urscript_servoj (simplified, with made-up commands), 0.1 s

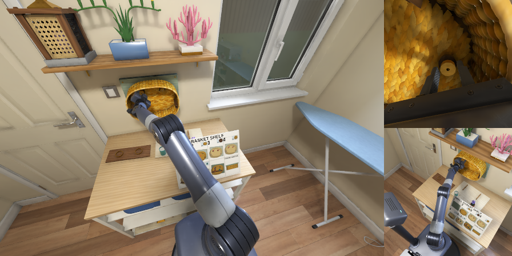R joints -24 68 35 62 -27 168, 874 268 392, 100 1 0, -1 68 74, 39. Torso joints 579. Base. Head -14 43. Camera 23 134 810, 71 -18 -68, -25 -97 0
servoj([-0.4219, 1.1851, 0.6147, 1.0905, -0.4699, 2.9283])
rq_move(165)
set_torso([0.579])
set_base([0.000, 0.000, 0.0000])
set_head([-0.2502, 0.7455])

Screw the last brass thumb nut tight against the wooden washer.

servoj([-0.4218, 1.1759, 0.6341, 1.0639, -0.4759, 2.5657])
set_base([0.000, 0.000, -0.0001])
set_head([-0.2524, 0.7458])
